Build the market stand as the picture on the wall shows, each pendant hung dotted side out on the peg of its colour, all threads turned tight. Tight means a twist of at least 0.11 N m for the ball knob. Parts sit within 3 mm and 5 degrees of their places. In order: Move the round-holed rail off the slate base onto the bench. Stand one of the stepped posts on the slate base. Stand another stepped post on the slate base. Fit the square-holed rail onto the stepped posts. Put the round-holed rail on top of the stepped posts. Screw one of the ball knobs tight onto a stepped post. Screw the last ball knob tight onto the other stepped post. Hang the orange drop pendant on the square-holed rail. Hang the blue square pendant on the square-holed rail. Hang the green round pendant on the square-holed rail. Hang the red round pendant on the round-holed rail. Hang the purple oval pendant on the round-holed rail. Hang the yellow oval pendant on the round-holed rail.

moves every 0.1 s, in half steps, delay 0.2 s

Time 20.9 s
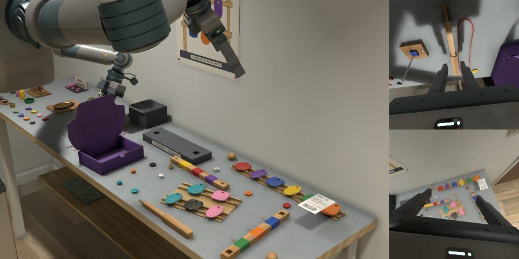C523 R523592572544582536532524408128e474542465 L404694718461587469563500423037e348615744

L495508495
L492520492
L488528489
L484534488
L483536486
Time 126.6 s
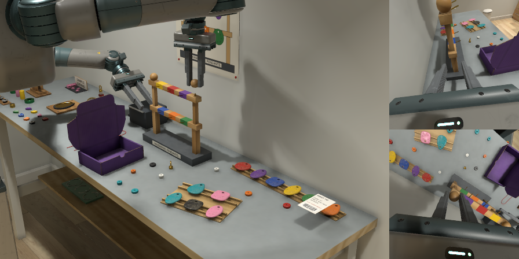C523 R500637658499600499409500543029e517551576 L454677715555550433423500436042e337625736

R498524500
R498518498
hold
hold
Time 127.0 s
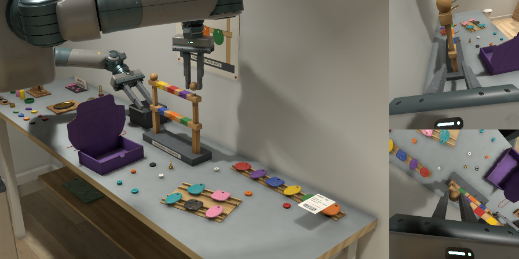C523 R499641660500600500406500535029e516553579 L454677715555550433423500436042e337625736

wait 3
R501498494
hold
R501498494
hold
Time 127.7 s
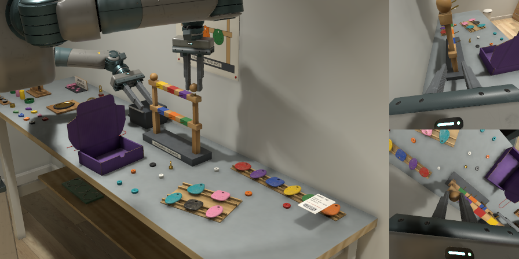C523 R499642660500600500407500536029e516554579 L454677715555550433423500436042e337625736

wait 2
R499500496e499498506
R500504498e499500506
R502506498
R502510498500500498500
